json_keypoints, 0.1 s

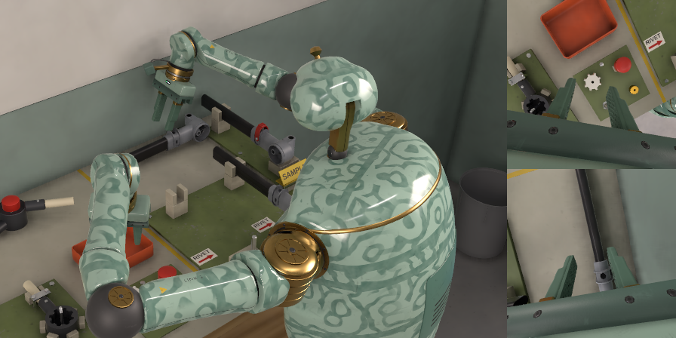R 692 -261 96, 13 35 -93, 94 -35 0, 45. L 465 223 163, 15 -26 -95, -89 -46 -1, 45. Base. Camera -314 1228 1249, 36 -73 -59, -88 -48 5
{"right": {"points": [676.4, -302.6, 207.8, 661.8, -249.3, 96.5, 722.2, -271.9, 96.5]}, "left": {"points": [446.7, 254.3, 277.9, 435.9, 208.1, 163.1, 493.3, 238.0, 163.9]}, "base": [0.0, 0.0, 0.000]}

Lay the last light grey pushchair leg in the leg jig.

{"right": {"points": [686.3, -297.3, 198.9, 672.1, -243.8, 87.7, 732.5, -266.3, 87.8]}, "left": {"points": [463.6, 307.4, 282.4, 445.1, 266.2, 166.6, 506.3, 287.3, 167.4]}}
